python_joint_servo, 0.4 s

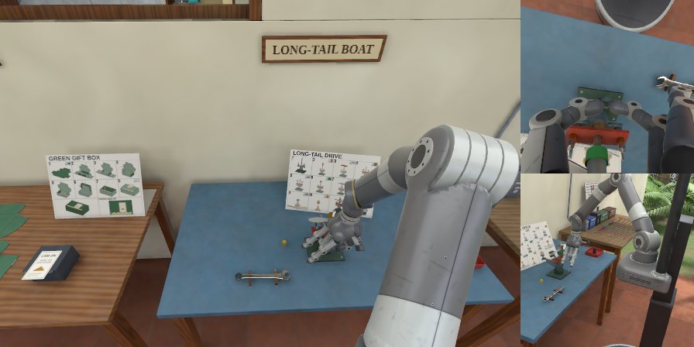R joints 31 38 17 109 -22 42 -117, 551 -139 141, 0 6 -100, -14 99 6, 9, tips 0 -19 158, 30 107 171, 0 14 160, -30 109 170. Torso joints 807. Base. Camera 26 154 928, 78 -2 -63, -3 -100 0
arm.servo_j([0.545, 0.659, 0.290, 1.906, -0.389, 0.732, -2.045])
arm.gripper.move(0.009)
arm.move_thumb(0.000, -0.019, 0.158)
arm.move_index(0.030, 0.107, 0.171)
arm.move_middle(0.000, 0.014, 0.160)
arm.move_ring(-0.030, 0.109, 0.170)
torso.move(0.807)
base.move(0.000, 0.000, 0.000)

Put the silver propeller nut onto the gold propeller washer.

arm.servo_j([0.550, 0.605, 0.349, 1.723, -0.455, 1.041, -2.243])
arm.gripper.move(0.000)
arm.move_thumb(0.000, -0.014, 0.155)
arm.move_index(0.030, 0.100, 0.174)
arm.move_middle(0.000, 0.006, 0.156)
arm.move_ring(-0.030, 0.108, 0.170)
